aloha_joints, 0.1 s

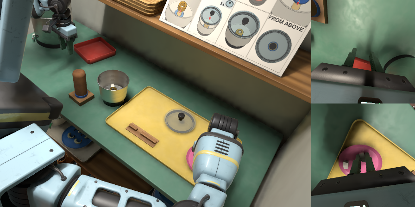R joints 119 71 -83 92 87 -90 -28, 524 -478 762, 0 0 -100, -74 67 -1, 14. L joints 136 49 -91 101 -83 95 -127, 539 257 847, 0 0 -100, 0 100 0, 40. Torso joints 250. Base. Camera 9 -576 1505, 59 38 -71, 63 -77 12
[2.373, 0.847, -1.586, 1.764, -1.444, 1.659, -2.222, 0.36, 2.075, 1.245, -1.449, 1.608, 1.524, -1.565, -0.480, 0.13, 0.250, 0.000, 0.000, 0.000]

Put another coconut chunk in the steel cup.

[2.373, 0.848, -1.586, 1.764, -1.444, 1.659, -2.222, 0.36, 2.093, 1.242, -1.435, 1.612, 1.530, -1.595, -0.482, 0.09, 0.250, 0.000, 0.000, 0.000]
